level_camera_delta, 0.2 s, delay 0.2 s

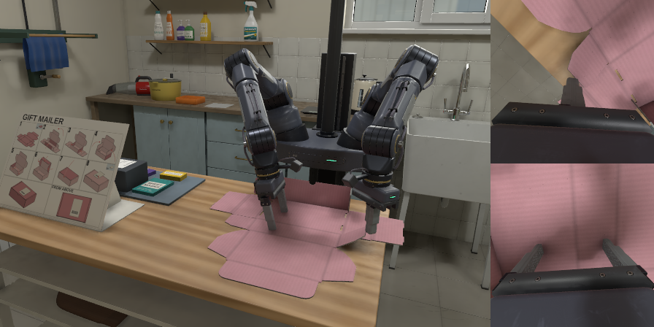R 99 482 969, 24 97 -9, -37 0 -93, 108. L 319 447 841, 2 100 0, -40 1 92, 0. Base. Camera 498, 0 32 95, 100 -1 0

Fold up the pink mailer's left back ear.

R501511502500499500501 L470482513501500502500 B500500499
